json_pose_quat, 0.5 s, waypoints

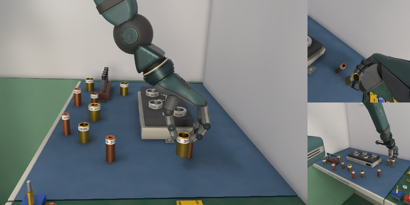R 608 -351 86, 0 0 -100, 83 -56 0, 23, tips 15 27 124, 24 64 125, 7 64 126. Camera 284 -807 356, 45 83 -34, 89 -46 5
{"arm": {"position": [0.608, -0.351, 0.086], "rotation": [0.000, 0.882, 0.471, 0.000], "gripper": 0.023, "thumb": [0.015, 0.027, 0.124], "index": [0.024, 0.064, 0.125], "middle": [0.007, 0.064, 0.126]}}

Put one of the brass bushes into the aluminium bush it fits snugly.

{"arm": {"position": [0.650, -0.268, 0.132], "rotation": [0.002, 0.846, 0.533, 0.000], "gripper": 0.008, "thumb": [0.016, 0.036, 0.122], "index": [0.023, 0.060, 0.124], "middle": [0.006, 0.059, 0.124]}}
